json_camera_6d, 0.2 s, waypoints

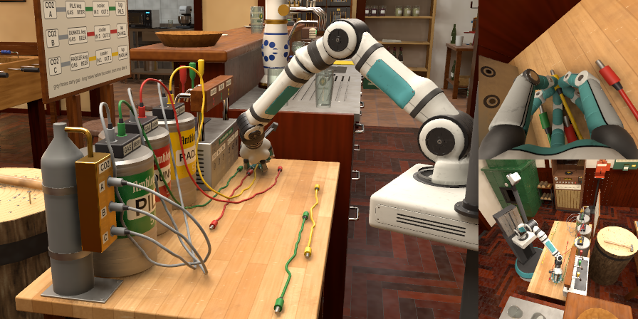R 65 13 1911, 13 47 88, -12 88 -45, 11, tips 0 -14 143, 13 -4 142, 9 10 142, -8 10 142, -12 -4 142. Base. Camera 547, 0 -96 -27
{"arm": {"position": [0.065, 0.013, 1.911], "rotation": [0.985, 0.048, -0.168, -0.120, 0.884, -0.453], "gripper": 0.011, "thumb": [0.000, -0.014, 0.143], "index": [0.013, -0.004, 0.142], "middle": [0.009, 0.010, 0.142], "ring": [-0.008, 0.010, 0.142], "little": [-0.012, -0.004, 0.142]}, "base": [0.000, 0.000, 0.000]}

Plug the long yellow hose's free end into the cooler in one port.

{"arm": {"position": [0.065, 0.013, 1.911], "rotation": [0.985, 0.047, -0.167, -0.119, 0.884, -0.451], "gripper": 0.000, "thumb": [0.000, -0.008, 0.139], "index": [0.001, -0.001, 0.136], "middle": [0.001, 0.002, 0.136], "ring": [-0.001, 0.000, 0.135], "little": [-0.001, 0.000, 0.136]}, "base": [0.000, 0.000, 0.000]}
